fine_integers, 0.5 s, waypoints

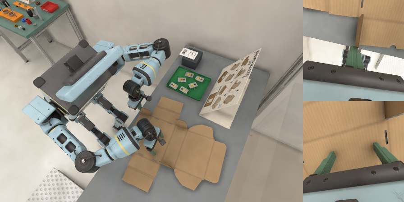R 601 -9 837, 27 4 -96, 15 -99 0, 100. L 387 117 875, 8 2 -100, 7 -100 -2, 0. Base. Camera 814 -254 1864, -34 39 -86, 82 56 -7
60056,-865,83695,-30796,-2394,-4212,9988,38674,11744,87484,-31186,-1085,-1262,0,0,0,0

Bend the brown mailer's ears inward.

60169,-829,82318,-30638,-2271,-4015,9998,44642,12714,91349,-31202,-1116,-1315,36,1,1,0
